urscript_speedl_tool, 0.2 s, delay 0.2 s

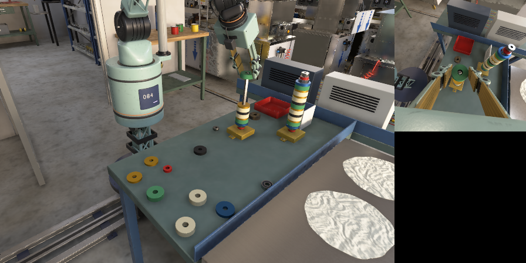R 203 316 988, 35 82 45, 79 0 -62, 54. Camera 609, 1 52 85, 100 -2 0

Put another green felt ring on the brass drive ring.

speedl(in_tool([-0.112, -0.002, 0.165, 0.00, 0.00, 0.00]), a=5)
rq_move(189)
